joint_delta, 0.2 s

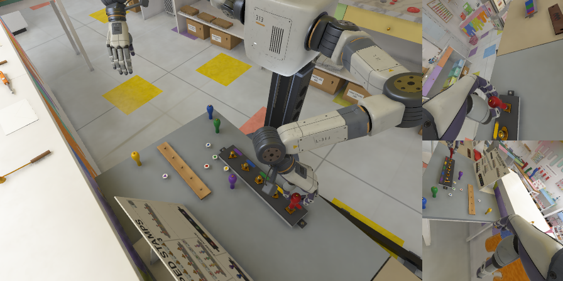R joints -39 117 42 97 129 -55 -32, 540 -319 1112, 0 0 -100, 65 76 0, 96, tips 15 -12 123, 21 106 124, 4 106 125, -13 107 122, -28 104 102. L joints 103 53 -115 94 83 -110 158, 503 408 963, 0 0 -100, 51 -86 0, 23, tips 15 -28 124, 24 -66 125, 6 -67 125, -10 -40 65, -22 -39 60. Torso joints 695. Base. Camera 885 500 1638, -42 -48 -77, -71 70 -5

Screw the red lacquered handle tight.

Rr500500500 L502503499509490504486483t501484495i499507498m500507497r500500497l501500497 B500500500
